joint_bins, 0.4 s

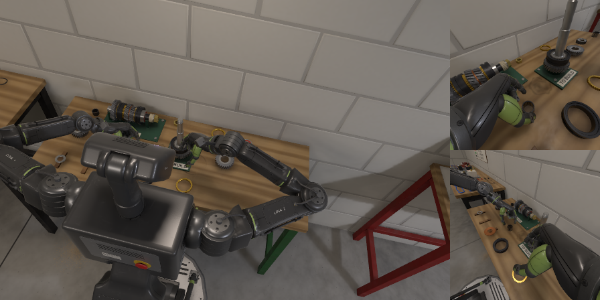R joints 80 57 -66 135 89 -58 54, 332 -47 993, -28 43 -86, 82 58 2, 38, tips 15 10 125, 15 83 126, 6 43 74, -10 40 66, -21 39 59. L joints 73 74 -89 114 100 -33 17, 425 203 841, -19 -48 -86, -93 37 -1, 31, tips 15 -15 124, 15 -79 126, 6 -44 74, -10 -40 66, -22 -39 60. Torso joints 341. Base. Camera -280 -214 1895, 60 3 -80, 20 -97 12

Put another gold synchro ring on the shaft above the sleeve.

83 132 100 123 84 162 104 101 128 128 128 128 128 128 128 128 128 128 128 128 128 128 128 128 128 128 128 128 128 128 81 128 128 128 128 128 128 128 128 128 128 128 128 128 128 128 129 128 128 128
